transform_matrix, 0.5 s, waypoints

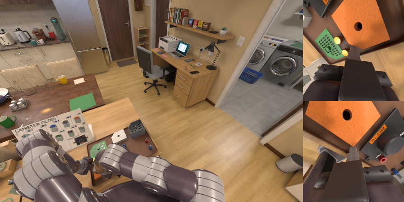R 298 218 788, 16 -7 -98, 93 -32 17, 0. L 356 364 790, 32 -13 -94, -86 39 -34, 0. Base. Camera 23 -8 1687, 72 -10 -69, -14 -99 0
right matrix: 0.326 0.932 0.158 0.298 0.945 -0.319 -0.070 0.218 -0.015 0.173 -0.985 0.788; gripper: 0.000
left matrix: -0.408 -0.856 0.317 0.356 -0.913 0.387 -0.129 0.364 -0.013 -0.342 -0.940 0.790; gripper: 0.000
base: 0.000 0.000 0.000

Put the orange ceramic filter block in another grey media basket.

right matrix: 0.334 0.928 0.165 0.326 0.943 -0.328 -0.061 0.202 -0.002 0.175 -0.984 0.854
left matrix: -0.420 -0.856 0.300 0.378 -0.908 0.392 -0.150 0.339 0.011 -0.336 -0.942 0.853
base: 0.000 0.000 0.001
